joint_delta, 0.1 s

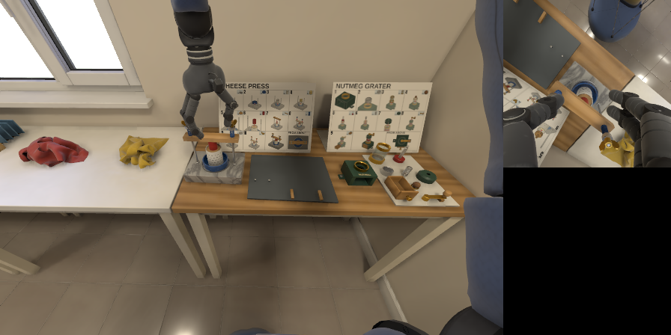R joints 134 14 -112 107 -69 37 65, 657 56 1059, 0 -1 -100, -45 89 -1, 75, tips 0 -51 176, 15 47 178, -15 47 178. Torso joints 528. Base. Head -6 42. Camera 138 -12 1350, 73 -8 -68, -11 -99 0

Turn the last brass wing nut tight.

R493490492471498502478495t500505500i500500500m500500500 B500500500
